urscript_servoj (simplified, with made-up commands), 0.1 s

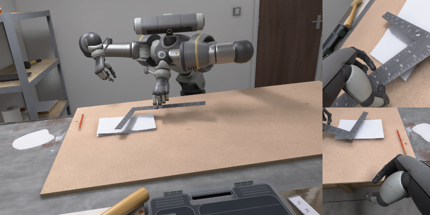R joints 131 52 -77 113 -76 72 -124, 614 -79 127, -43 38 -82, 89 34 -31, 9, tips 12 24 104, 13 55 105, 5 36 62, -8 34 55, -18 33 50. L joints -37 122 77 122 62 -87 90, 669 235 54, 0 1 -100, -90 -43 0, 20, tips 15 -17 92, 15 -62 92, 5 -38 53, -8 -35 48, -18 -35 43. Torso joints 115. Camera 1432 867 444, -72 -59 -37, -61 79 -7
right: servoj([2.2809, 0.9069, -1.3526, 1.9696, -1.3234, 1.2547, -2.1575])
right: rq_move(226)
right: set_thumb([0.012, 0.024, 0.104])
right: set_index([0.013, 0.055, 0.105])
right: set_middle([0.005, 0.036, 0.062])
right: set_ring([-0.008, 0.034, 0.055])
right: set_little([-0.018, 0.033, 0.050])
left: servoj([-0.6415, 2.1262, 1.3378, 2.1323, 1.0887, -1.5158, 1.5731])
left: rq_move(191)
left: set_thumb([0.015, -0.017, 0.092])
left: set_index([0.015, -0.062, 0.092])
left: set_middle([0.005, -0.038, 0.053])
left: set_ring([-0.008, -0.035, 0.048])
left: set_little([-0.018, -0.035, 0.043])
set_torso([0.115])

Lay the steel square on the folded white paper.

right: servoj([2.2820, 0.9073, -1.3517, 1.9701, -1.3224, 1.2552, -2.1573])
right: set_thumb([0.013, 0.024, 0.104])
right: set_index([0.012, 0.054, 0.105])
right: set_ring([-0.008, 0.034, 0.056])
right: set_little([-0.017, 0.033, 0.050])
left: servoj([-0.6703, 2.2452, 1.3605, 2.0357, 1.0901, -1.5186, 1.5980])
left: rq_move(239)
left: set_thumb([0.016, -0.043, 0.079])
left: set_index([0.019, -0.034, 0.075])
left: set_ring([-0.008, -0.034, 0.048])
